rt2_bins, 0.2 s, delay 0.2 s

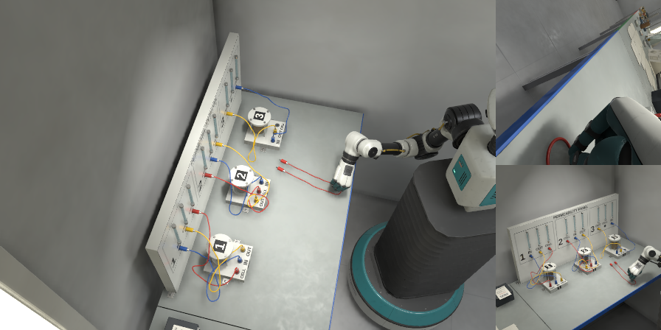R 407 -203 25, 34 -7 -94, 22 98 0, 0, tips 12 46 124, 16 53 125, 6 45 63, -10 43 56, -22 42 51. Base. Camera 890 715 1762, -7 -53 -85, -99 14 -1

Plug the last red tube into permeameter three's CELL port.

0 127 128 137 128 128 128 254 127 121 131 126 134 132 128 129 127 127 129 127 128 129 126 128 128 128
